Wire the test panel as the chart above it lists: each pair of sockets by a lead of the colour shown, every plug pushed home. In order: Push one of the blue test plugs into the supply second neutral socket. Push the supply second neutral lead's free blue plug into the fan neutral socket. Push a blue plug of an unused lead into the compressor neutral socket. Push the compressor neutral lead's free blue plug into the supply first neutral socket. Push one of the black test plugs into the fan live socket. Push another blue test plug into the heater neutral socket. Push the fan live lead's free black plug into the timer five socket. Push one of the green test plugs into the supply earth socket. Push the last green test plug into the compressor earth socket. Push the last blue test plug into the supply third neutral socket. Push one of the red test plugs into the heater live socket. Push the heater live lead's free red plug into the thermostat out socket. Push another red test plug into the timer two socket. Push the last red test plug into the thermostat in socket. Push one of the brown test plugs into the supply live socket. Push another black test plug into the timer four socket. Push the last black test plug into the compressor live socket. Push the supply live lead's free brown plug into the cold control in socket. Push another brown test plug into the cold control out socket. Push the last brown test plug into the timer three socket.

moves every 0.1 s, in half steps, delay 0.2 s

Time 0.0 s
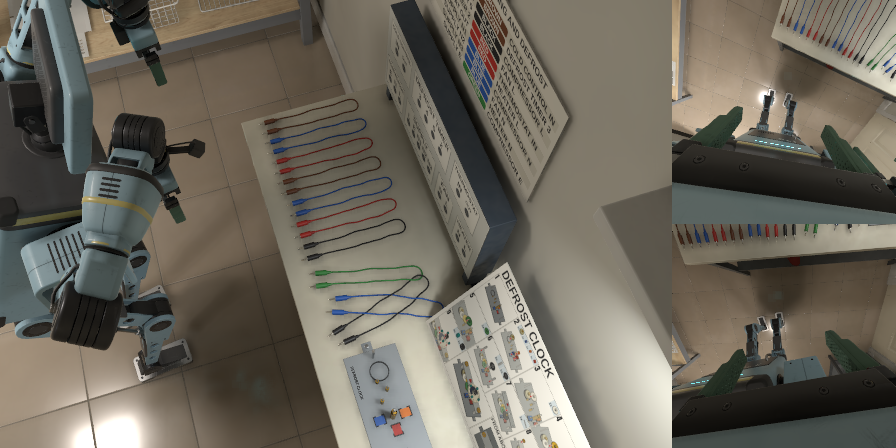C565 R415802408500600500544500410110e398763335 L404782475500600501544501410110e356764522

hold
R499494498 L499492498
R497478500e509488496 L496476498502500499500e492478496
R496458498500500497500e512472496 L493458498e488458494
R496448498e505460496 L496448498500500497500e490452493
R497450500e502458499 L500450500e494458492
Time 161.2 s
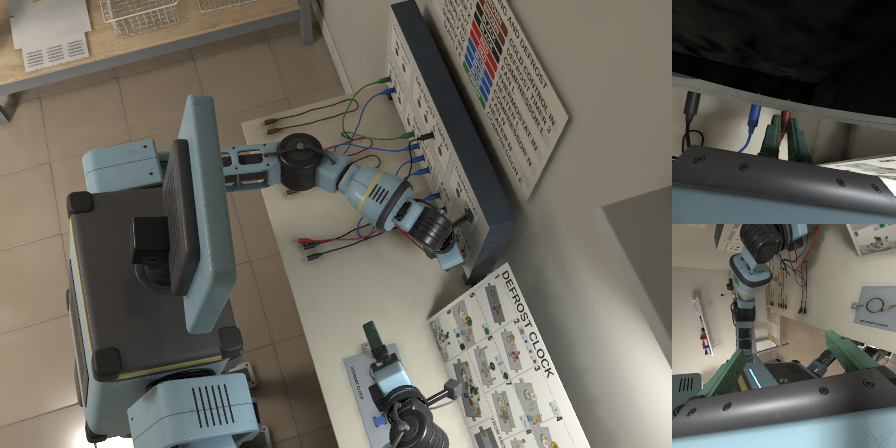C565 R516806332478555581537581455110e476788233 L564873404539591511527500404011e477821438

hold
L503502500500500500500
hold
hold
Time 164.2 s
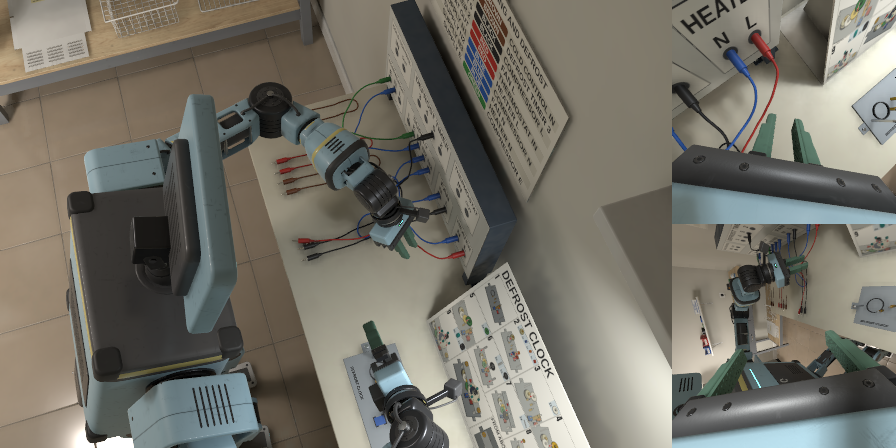C565 R516805332478555581537581455110e476788233 L533873407534589470433500426023e457825475

L439518516500576500500
L439516516500574500500e480508517
L439518518497574500500e484506512
L440518520497574500500
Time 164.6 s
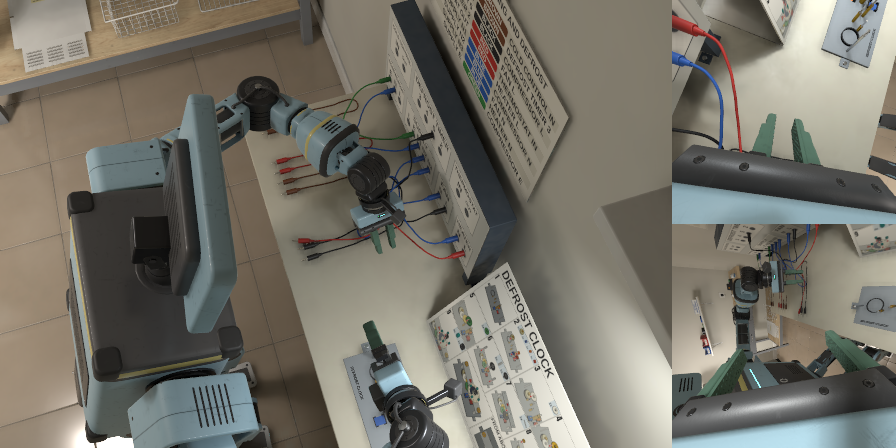C565 R516806332478555581537581455110e476788233 L520877411513589456404500473023e451828480

L440518520500574500500
L440520520500576500500
L440518520498576501500
L438518521498574501500e505502496
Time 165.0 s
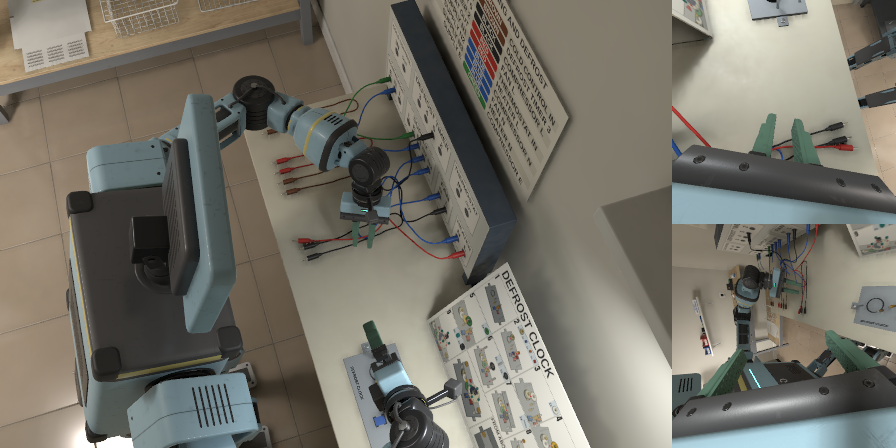C565 R516806332478555581537581455110e476788233 L506881415486588455404500530023e449831481

L440516523500574500500e505498496
L441516524500574500500e505500496
L442518523500574500500e505502494
L444520525501574502500e504502495
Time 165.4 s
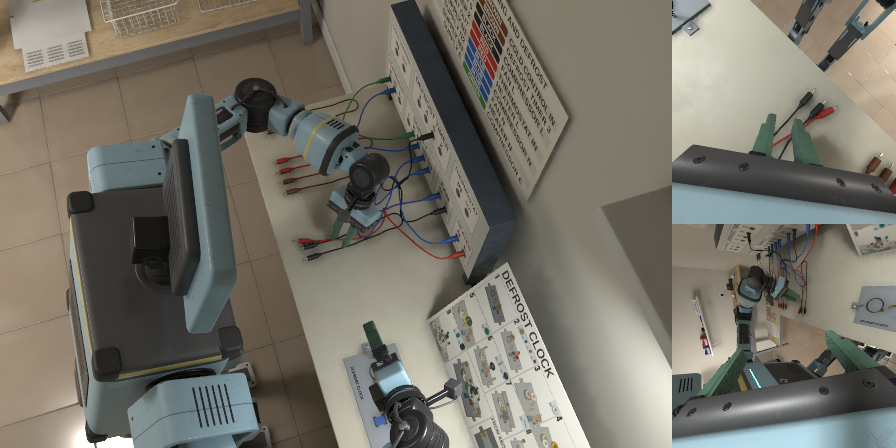C565 R516805332478555581537581455110e476788233 L493885420463587469436500577023e450831480

L445516524500572503500e503500498
L447516522500570503500
L457512520500556500500
L472508513500538500500e501492502
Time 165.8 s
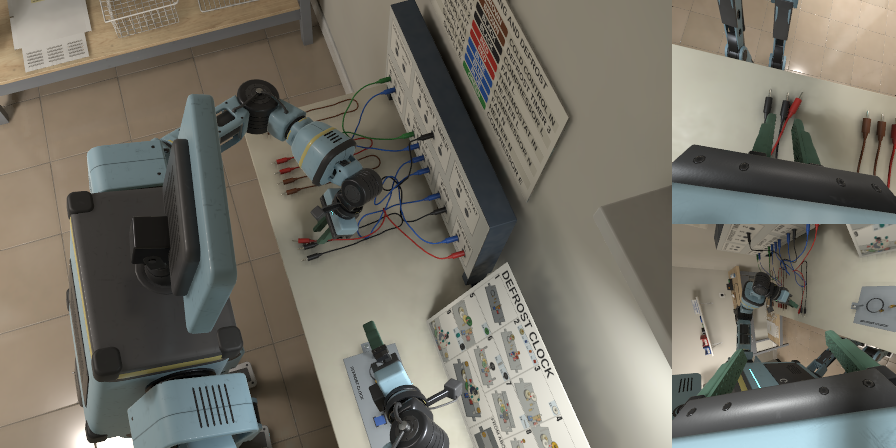C565 R516806332478555581537581455110e476788233 L480889425450587493485500599023e451832480

L483506508501520502500e504488499
L494502502500508500500
L500500500
hold
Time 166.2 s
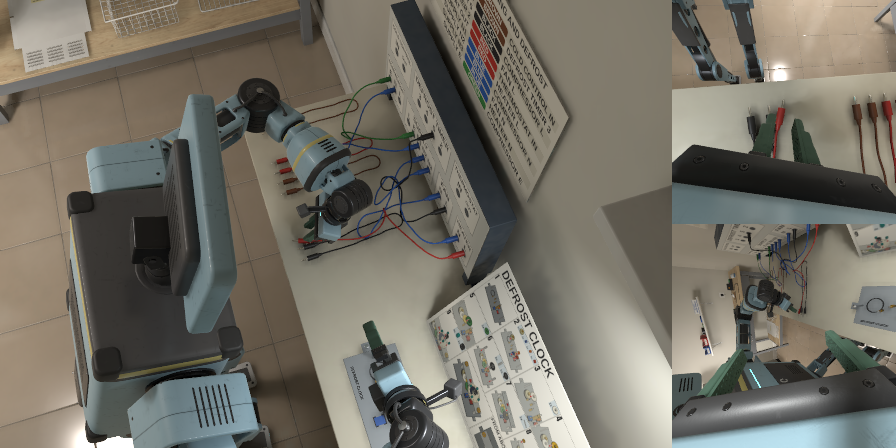C565 R516805332478555581537581455110e476788233 L476890427450587502505500600023e451830480

hold
L497502500500498500496
L483510500500500500500
L468520501
L460526503
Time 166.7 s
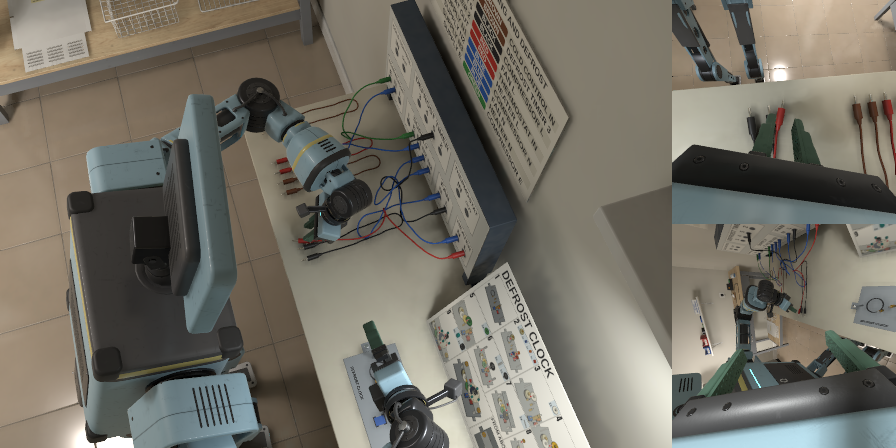C565 R516806332478555581537581455110e476788233 L475890427450587502504500600019e450831481

L458528504
L470528503
L484526502
L502518499
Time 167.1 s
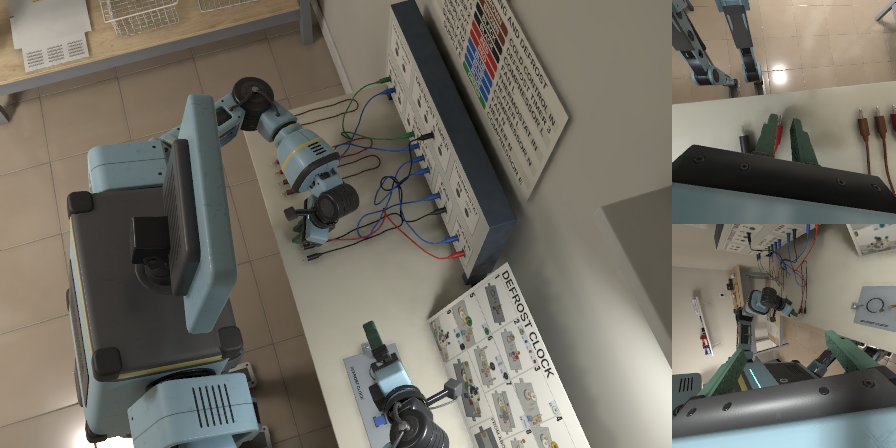C565 R516805332478555581537581455110e476788233 L467896427450587502505500600019e445834483

L516508498
L526502498
L529500498
L529498498
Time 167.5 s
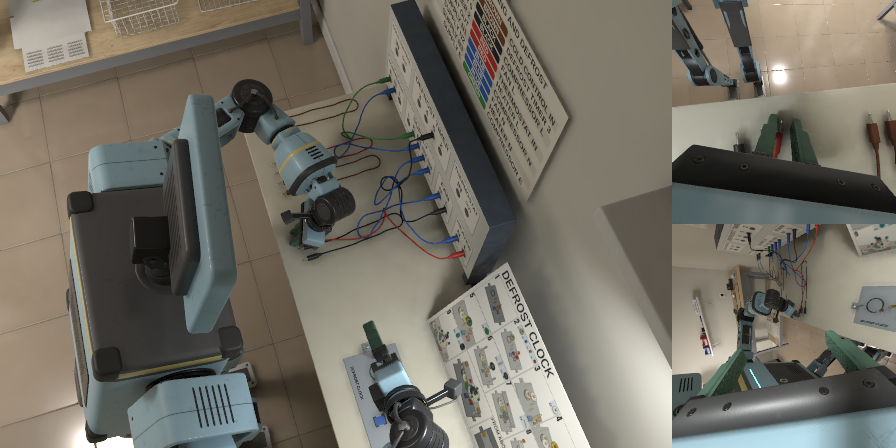C565 R516805332478555581537581455110e476788233 L468899427450586502505500600019e446835482

L526500498
L520504497
L512506499
L506506501
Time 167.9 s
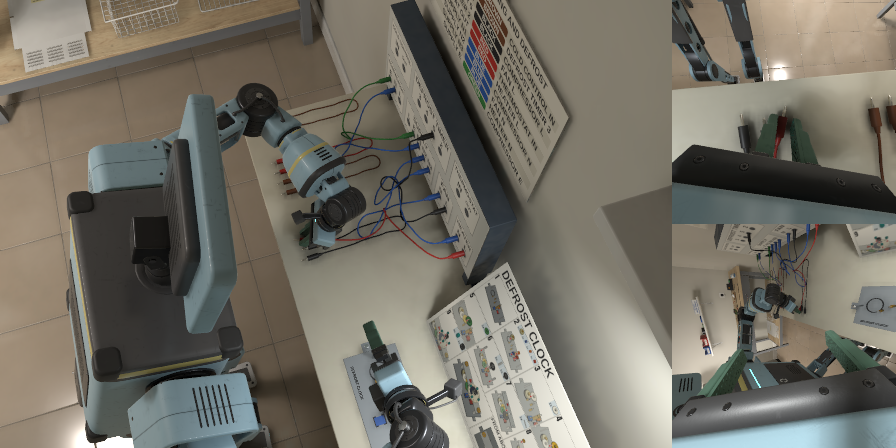C565 R516805332478555581537581455110e476788233 L474899427450586502505500600019e450835479

L503506500e505494496
Le504494499
hold
hold
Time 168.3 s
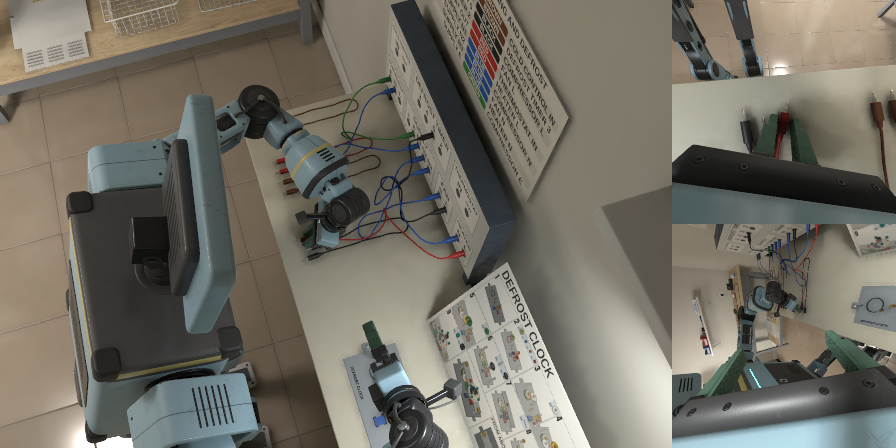C565 R516805332478555581537581455110e476788233 L475899427450586502505500600019e450834479

hold
L500502500502500499481
hold
L500500500
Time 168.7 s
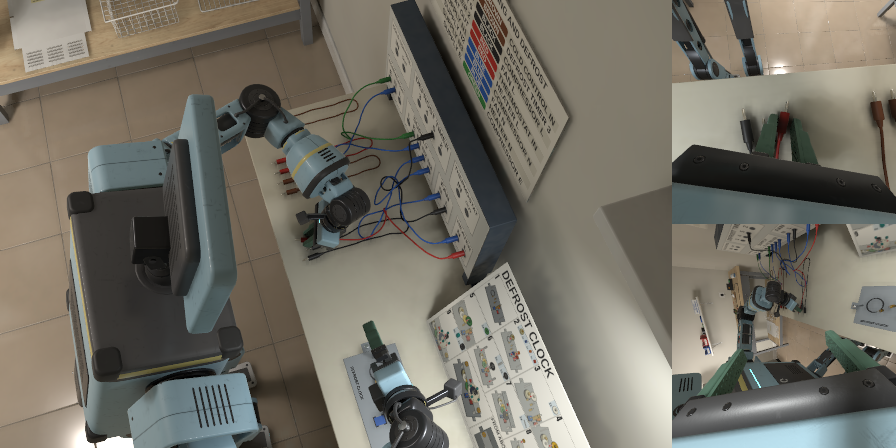C565 R516805332478555581537581455110e476788233 L475899427450586502505500600019e450834479

hold
hold
hold
hold
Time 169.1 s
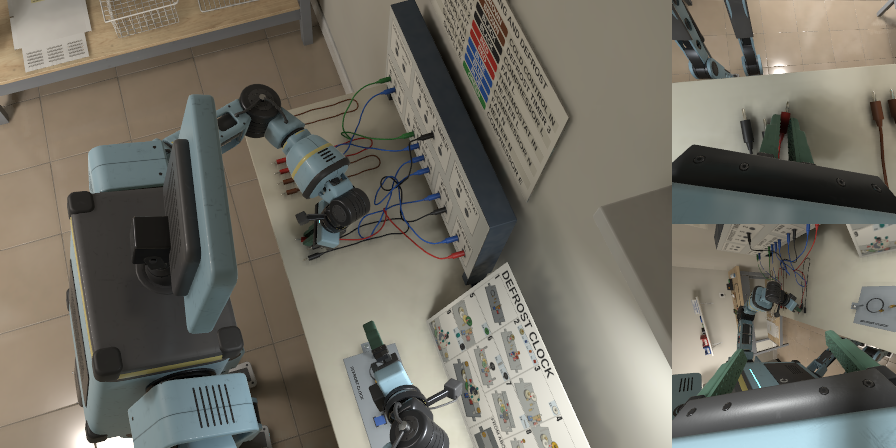C565 R516806332478555581537581455110e476788233 L475899427450587503505500600012e450834479

hold
hold
L500492500
L500480500500498500500
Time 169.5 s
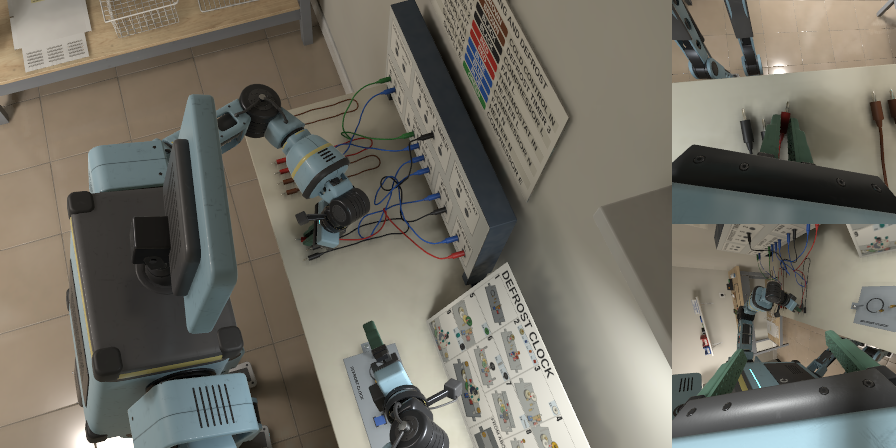C565 R516805332478555581537581455110e476788233 L475899427450587503505500600012e450834479

L508464497498490501500
L518452494500476503500
L533450490501456502500
L542454486500440500500
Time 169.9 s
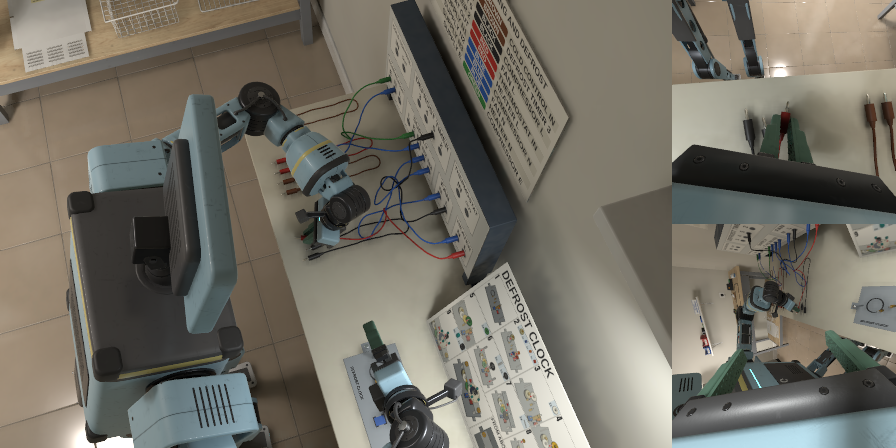C565 R516805332478555581537581455110e476788233 L476894426450587499499500600012e450832480

L550454483498432501500
L554454482498428501500e494480509
L556454481500428500500e493480510
L557454482500426500500e491482512
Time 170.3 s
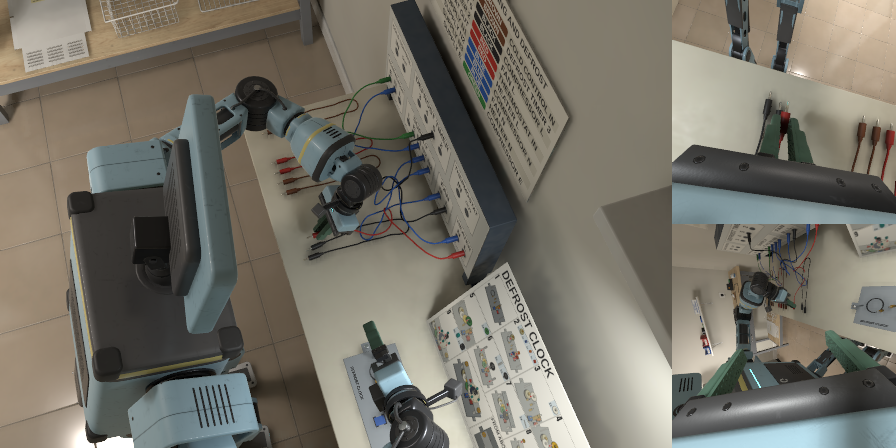C565 R516806332478555581537581455110e476788233 L486883423455586477454500589012e450828481

L555456484498426501500e488484514
L556454485497426500500e488482514
L558456484500426500500e491482512
L559456486500426500500e493480510
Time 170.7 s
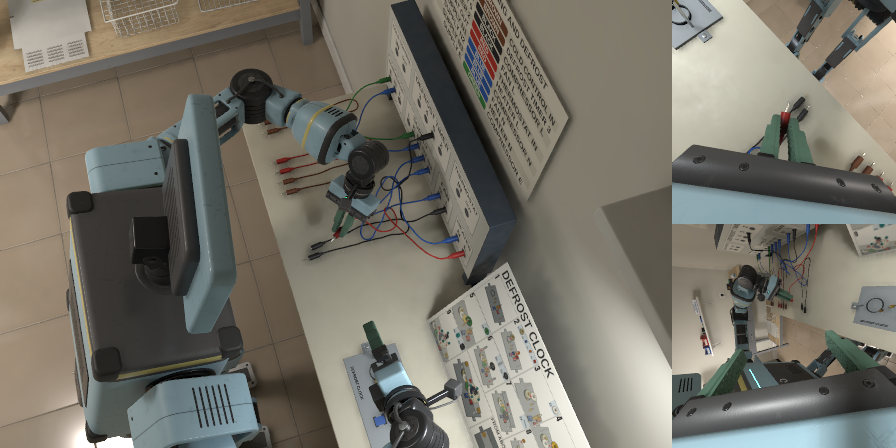C565 R516806332478555581537581455110e476788233 L499873419474586456414500551012e447824484

L558456487500428500500e494478509
L558454487498428501500e496478505
L558454487498426501500e501474502
L558454487500426500500e506468498
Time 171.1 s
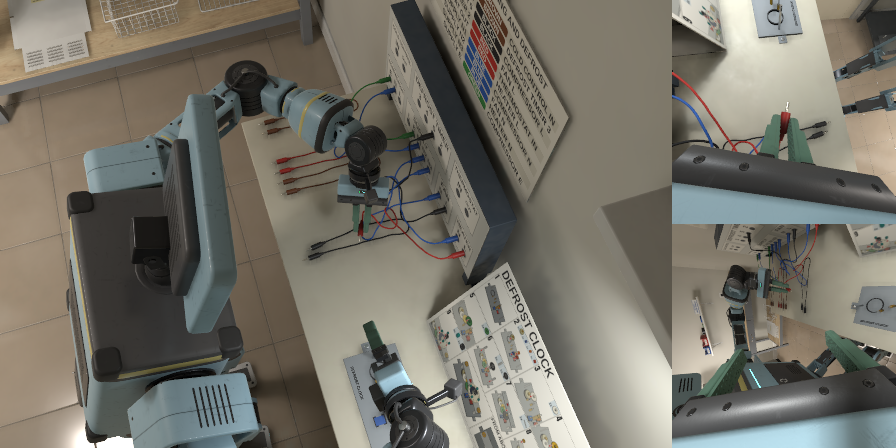C565 R516806332478555581537581455110e476788233 L512863416501586449400500497012e447820486

L556458488500426500500e514466492
L557454490500426500500e519462486
L557454490498426501500e526460475
L556456491498426501500e532458469
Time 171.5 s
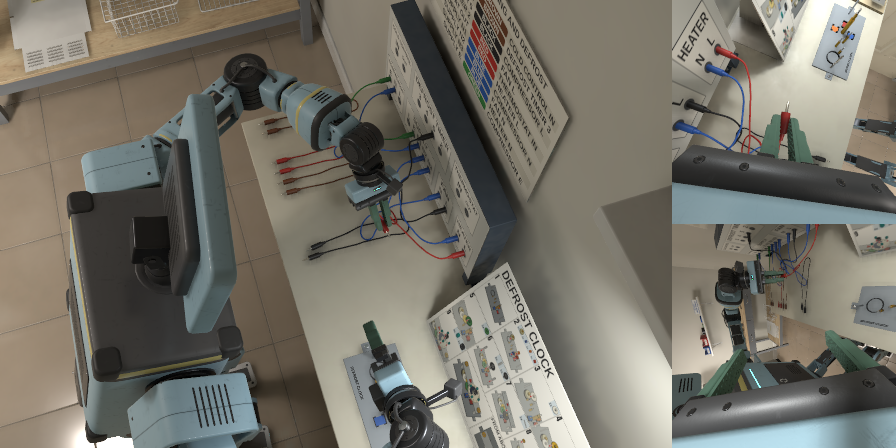C565 R516806332478555581537581455110e476788233 L525853414529586458417500444012e450812484

L556456491500426500500
L554458492500426500500
L554452492499426498500
L551458492500426500500
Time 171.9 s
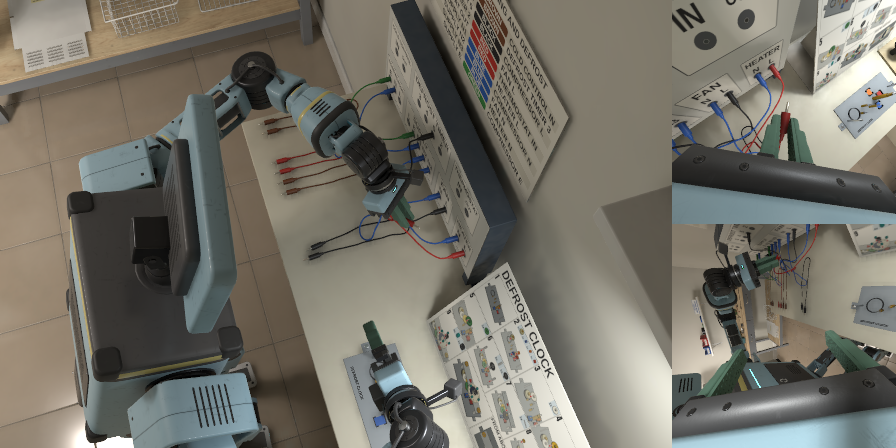C565 R516806332478555581537581455110e476788233 L537843412547586479460500408012e458803475

L548466491500432500500
L545474494500442500500e534470429
L536494498500460500500e523482448
L526512501500478500500
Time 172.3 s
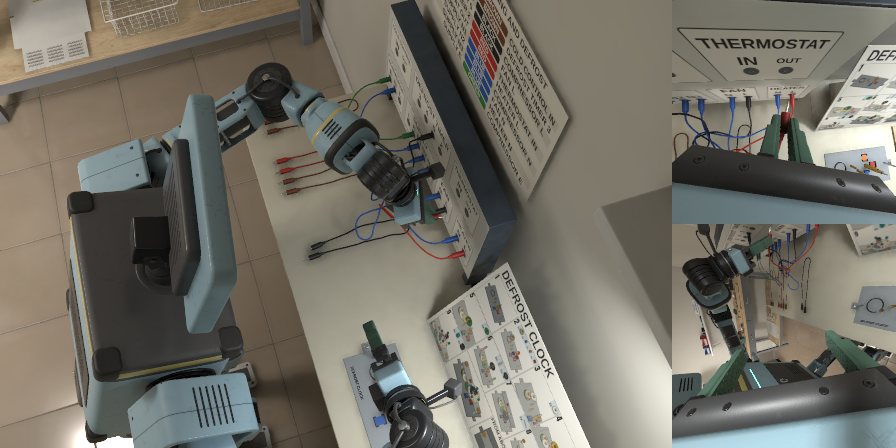C565 R516806332478555581537581455110e476788233 L549835411551586506512500401012e468795459

L516520505
L510514503499498498500
L503510500
L500504500
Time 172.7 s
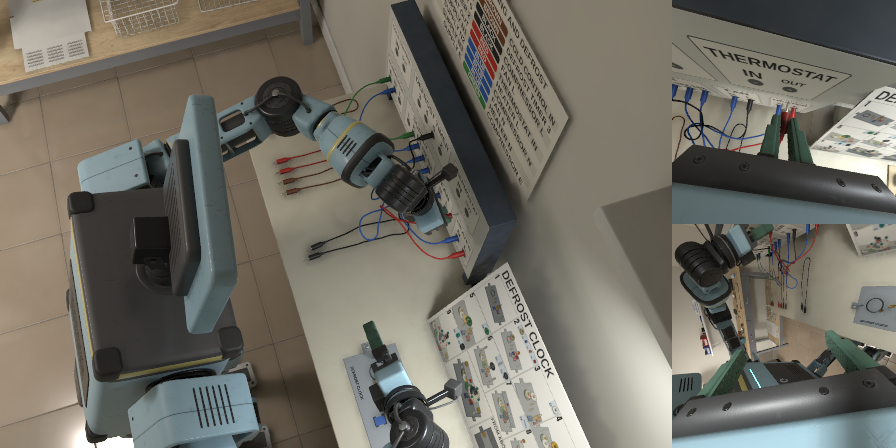C565 R516806332478555581537581455110e476788233 L554837411550586514526500404012e470796455

hold
hold
hold
L503500500
L507502502
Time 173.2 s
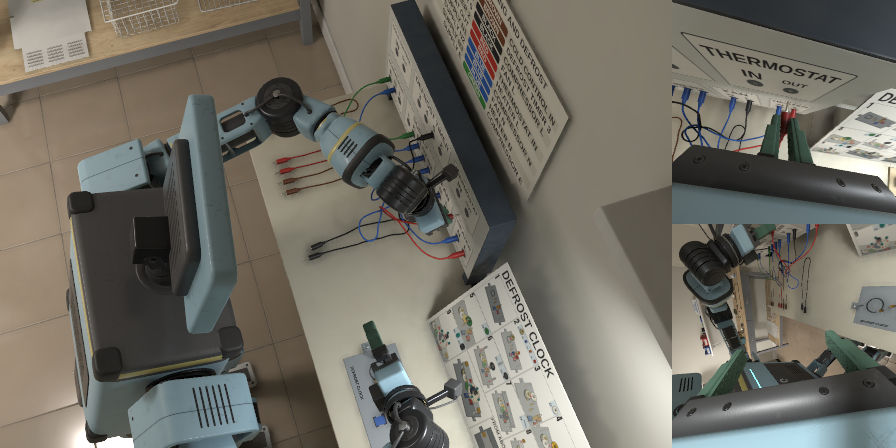C565 R516805332478555581537581455110e476788233 L554837411550585514527500404012e470797455

L510502503
L511502502
L511500502
L511500502
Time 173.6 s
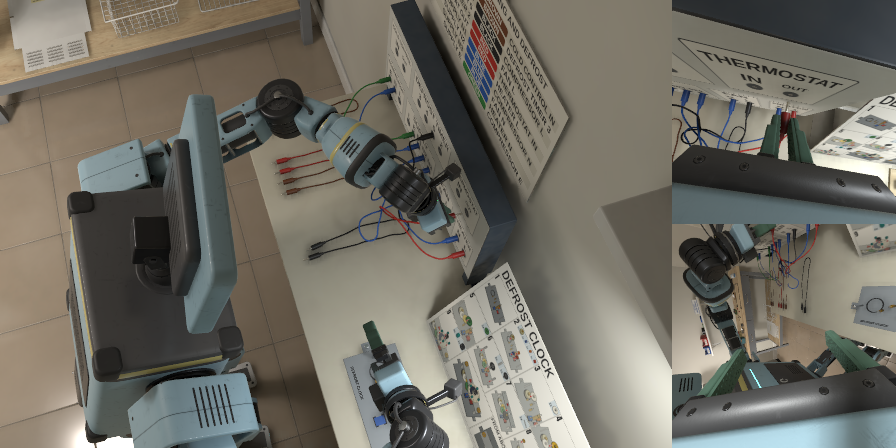C565 R516806332478555581537581455110e476788233 L556838412550586514527500404012e470797454

L511498502
L510500503
L511500504
L511500504
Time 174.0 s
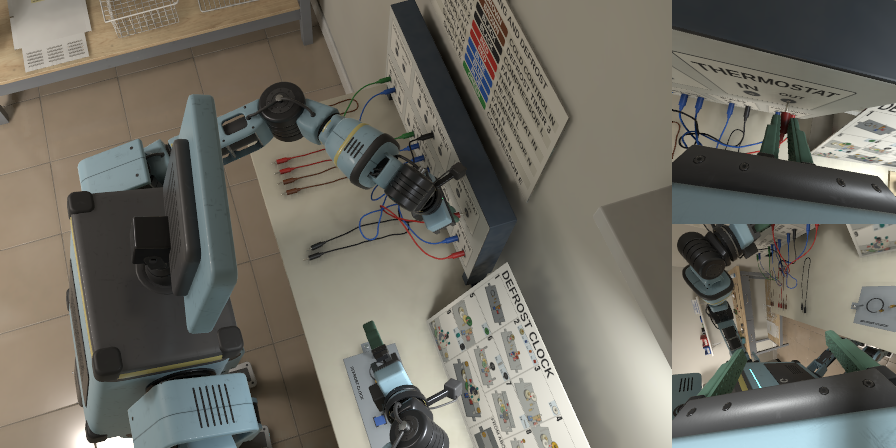C565 R516806332478555581537581455110e476788233 L559838413550586514527500404012e471797453

L512500503
L514500505
L514500505
L516500505
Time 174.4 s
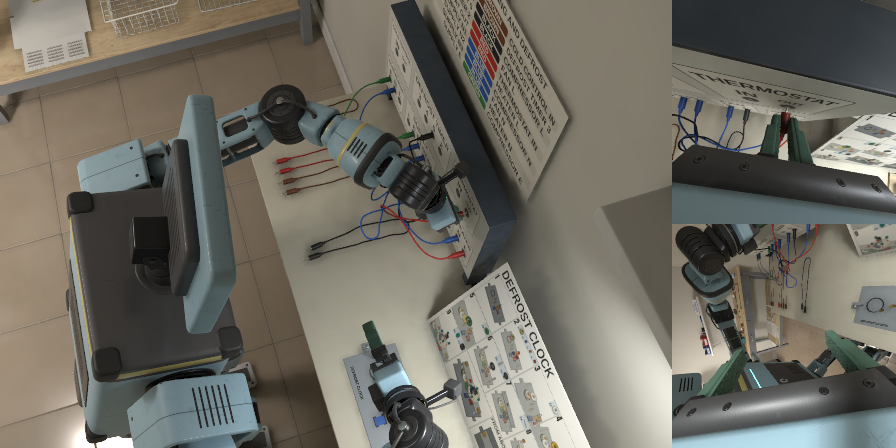C565 R516805332478555581537581455110e476788233 L561838413550586513526500404012e472798451

L519502506
L520502507
L523502508
L523502508
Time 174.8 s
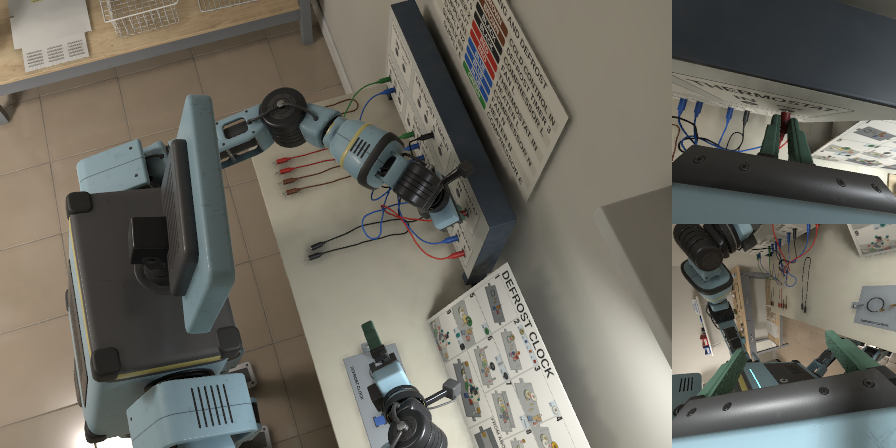C565 R516805332478555581537581455110e476788233 L562838413549586513527500404012e473798449

L526502508
hold
L507504502500500497500
hold
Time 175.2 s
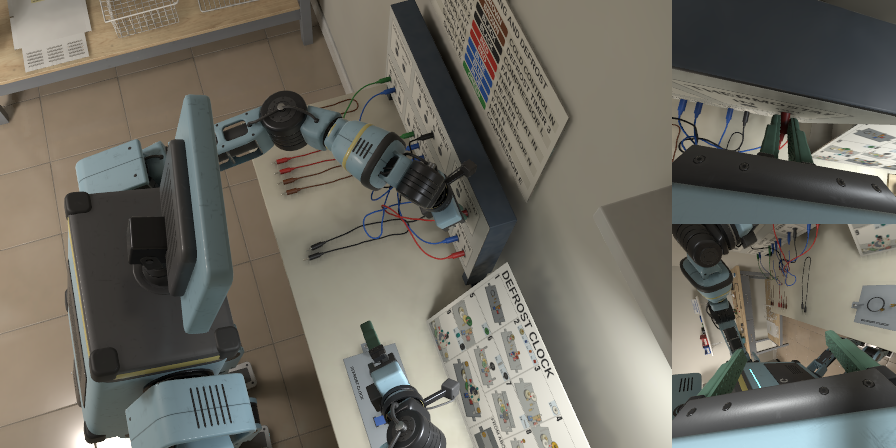C565 R515805332478555581537581455110e476788233 L562837413547587513527500404012e473798448

hold
hold
hold
hold
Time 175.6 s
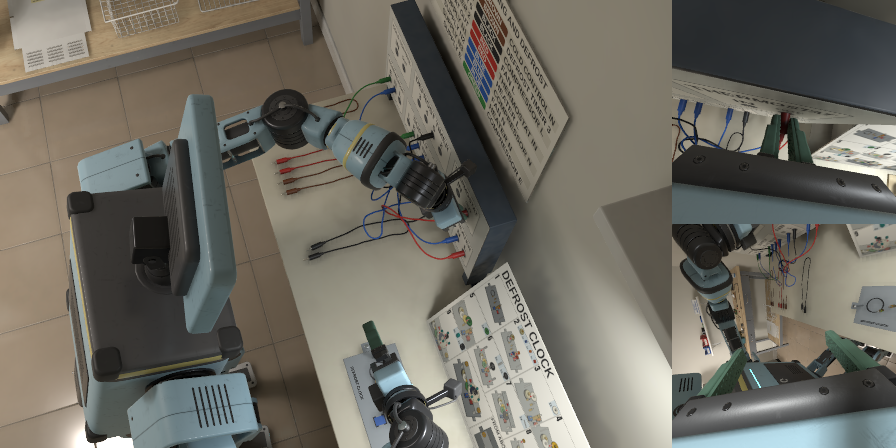C565 R516805332478555581537581455110e476788233 L562838413548587514527500404012e473798449

L503502500500500500500
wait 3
L500500500
hold
hold
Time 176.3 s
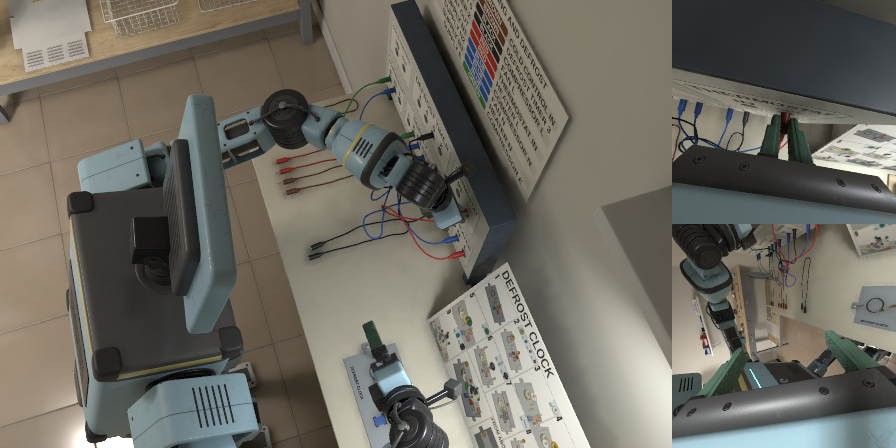C565 R516805332478555581537581455110e476788233 L562838413548587514527500404012e473798449

hold
L500500500500500500511
hold
hold
hold
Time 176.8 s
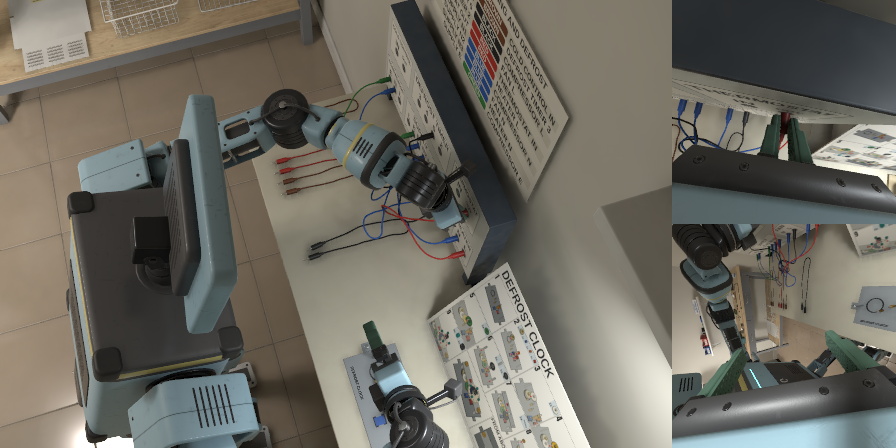C565 R516805332478555581537581455110e476788233 L562838413548587514527500404021e473798449

hold
L494496499500500497500
L487490500501502494500
L472482499500506497500
L454480499500510500500
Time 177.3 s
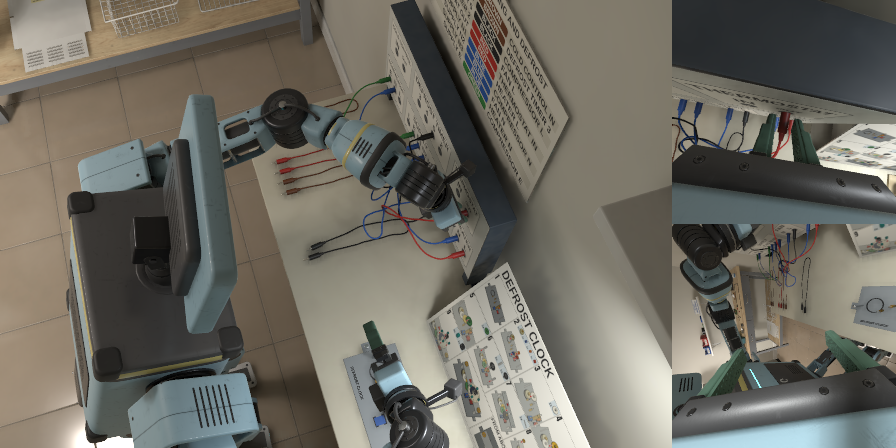C565 R516806332478555581537581455110e476788233 L561837413550586514526500403023e472798451

L443496510500528500500
L438516527500546500500
L434534542500560500500e438530604
L433544550500570500500e427536602
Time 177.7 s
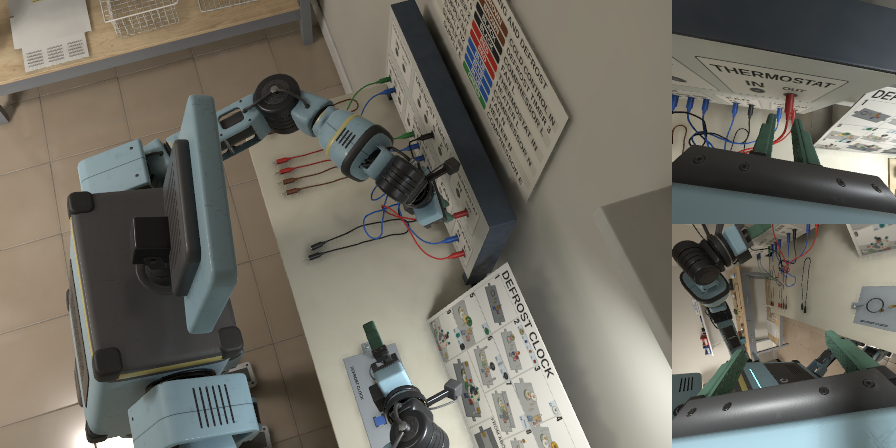C565 R516806332478555581537581455110e476788233 L551835414552585506511500401023e465799465

L431550552501574502500
L430546553500574500500
L430550553500574500500
L430548553501574502500
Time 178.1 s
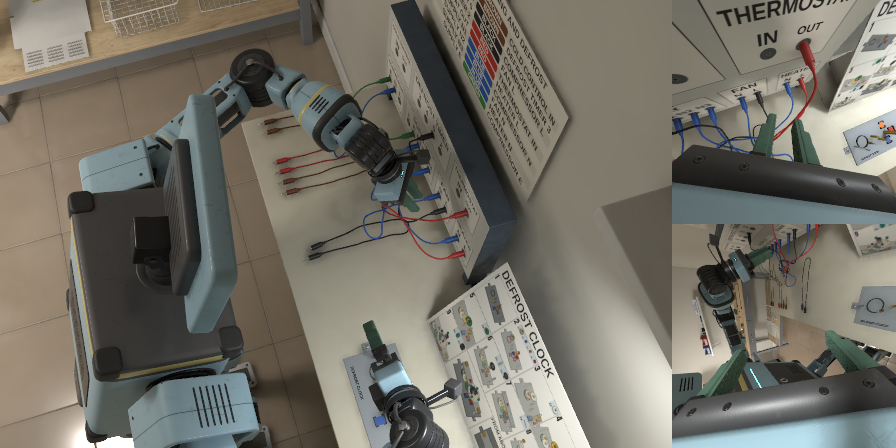C565 R516805332478555581537581455110e476788233 L535844424547586479460500409023e448808485

L427548552501574502500
L428548554500572500500e447526530
L428548554500574500500
L428546554502574499500
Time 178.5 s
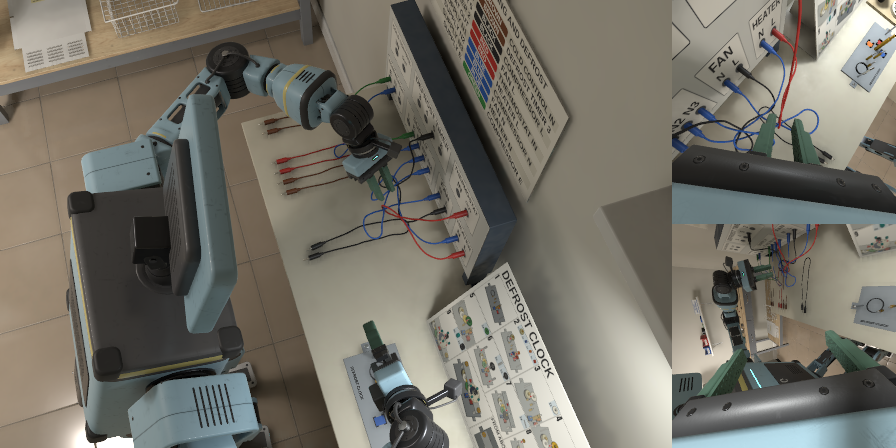C565 R516805332478555581537581455110e476788233 L519855436529586457417500444023e434816494

L428550554503574500500
L426548555503574500500
L426548555502576499500
L426548558502574499500e488508504
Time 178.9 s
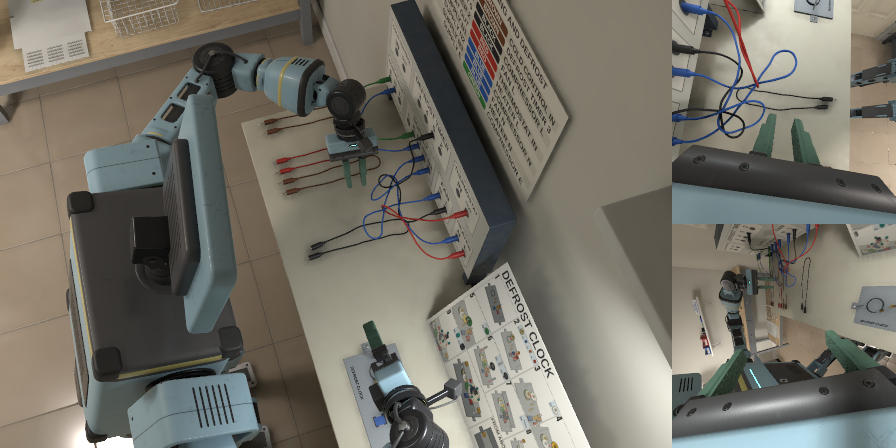C565 R516806332478555581537581455110e476788233 L503865448502586449400500496023e427821497

L426548558502574499500e486504505
L427548560502574499500e488508504
L427550560503574500500e488510504
L429546558503574500500e484508505
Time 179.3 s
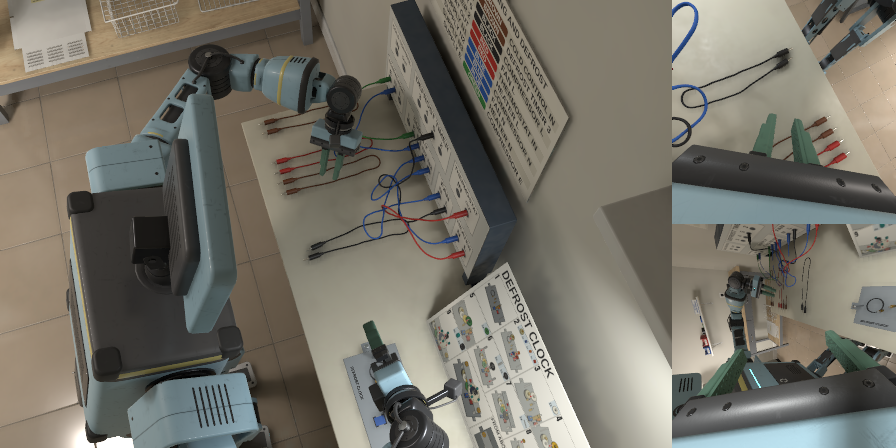C565 R516806332478555581537581455110e476788233 L486876460475586456414500550023e424823498

L430546557500572500500e479508506
L436542555500566500500e478504507
L452532543502550499500
L470522527502534499500
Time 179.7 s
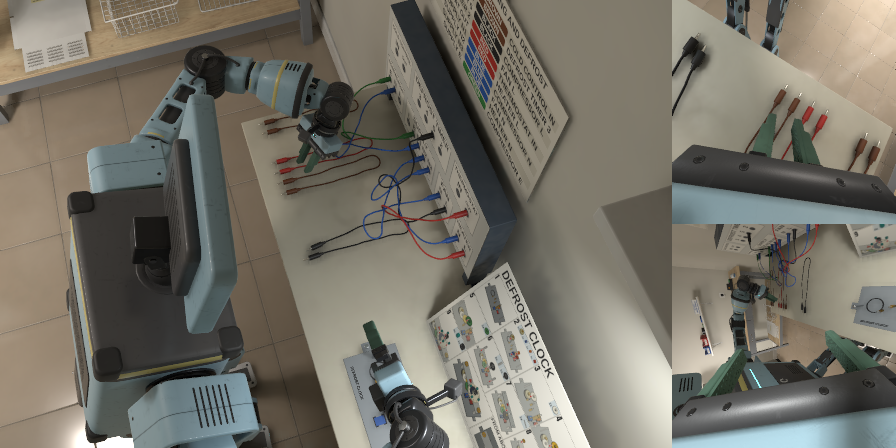C565 R516805332478555581537581455110e476788233 L470886473455586476453500588023e419824499

L485510514500518500500
hold
hold
hold
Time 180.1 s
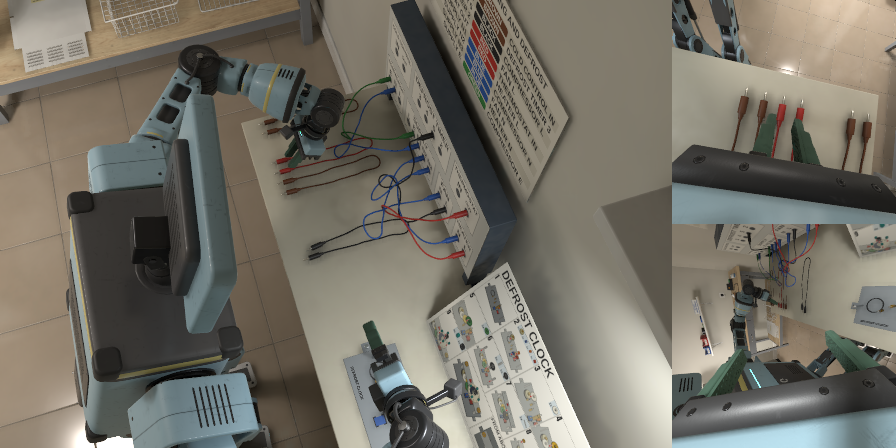C565 R516806332478555581537581455110e476788233 L464890478451586487473500596023e417825500

hold
L495514496502498499500
L488528494
L485536494500498497500
L488536494
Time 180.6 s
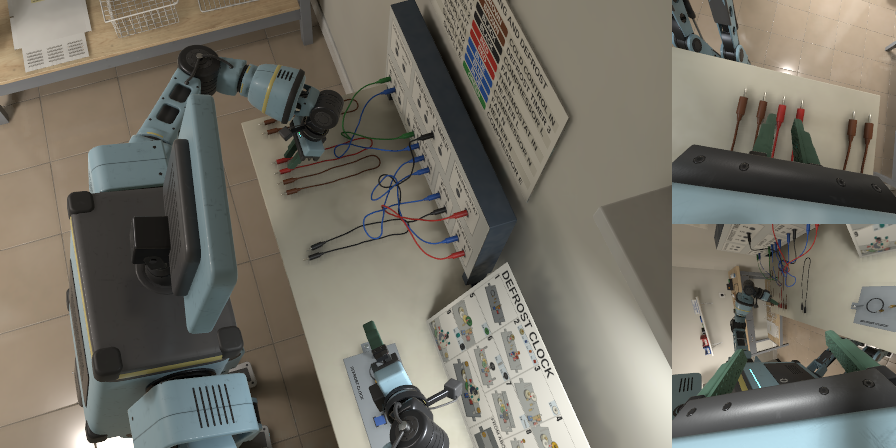C565 R516806332478555581537581455110e476788233 L463893477452587487473500596023e416826500

L494530495
L498524497
hold
hold
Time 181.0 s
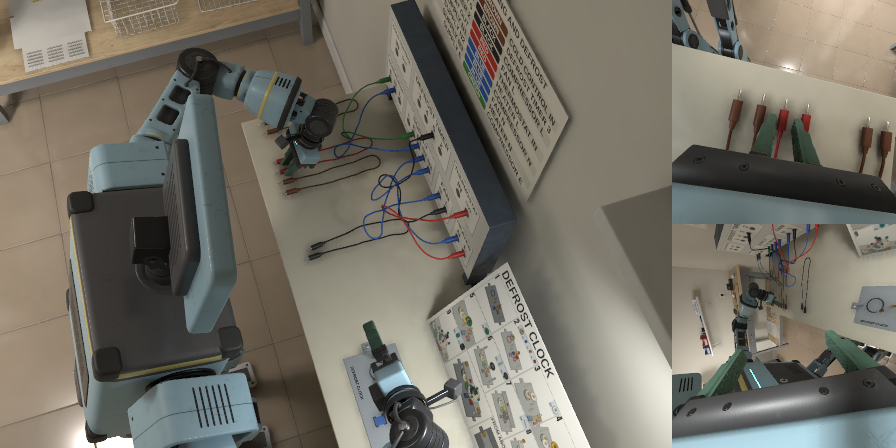C565 R516806332478555581537581455110e476788233 L461900476453587486472500596023e415828500

L500504500500500500477
hold
L498502501
hold
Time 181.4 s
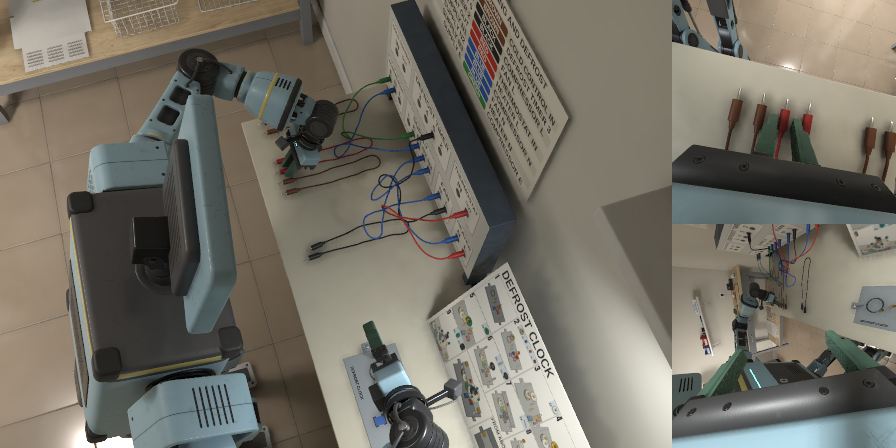C565 R516806332478555581537581455110e476788233 L461900476453587486472500596012e415828499

L498502501
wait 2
L498492501
L500480500500498500500
L508464494500488500500
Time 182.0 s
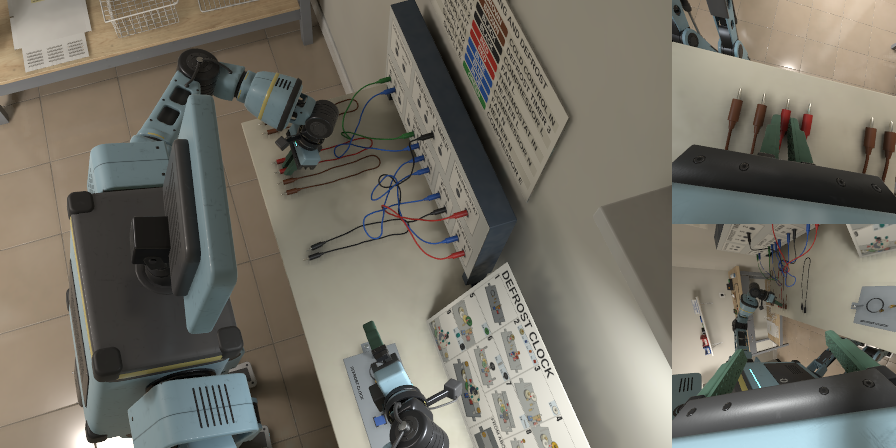C565 R516806332478555581537581455110e476788233 L461900476453587486472500596011e415828500

L519450486500476500500
L535444474500458500500
L549444466500442500500e513482500
L556446461498432501500
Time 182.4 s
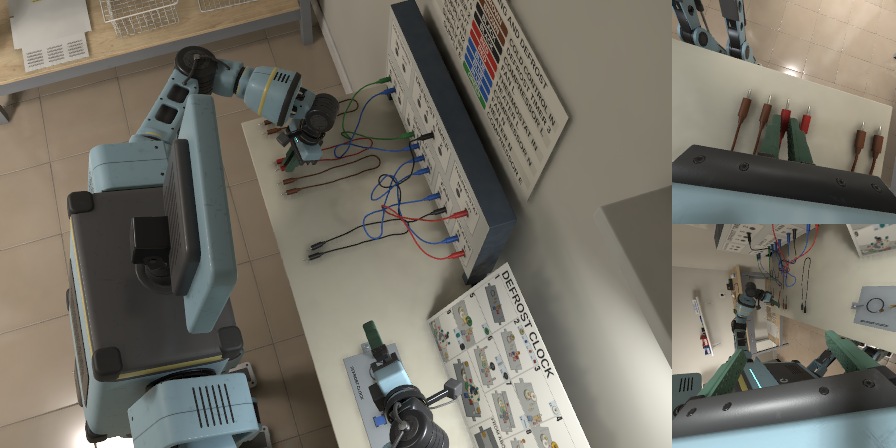C565 R516805332478555581537581455110e476788233 L464891474456588480459500591011e415825500

L559444458498428501500
L560446460498428501500
L562446463500426500500
L564448465500426500500
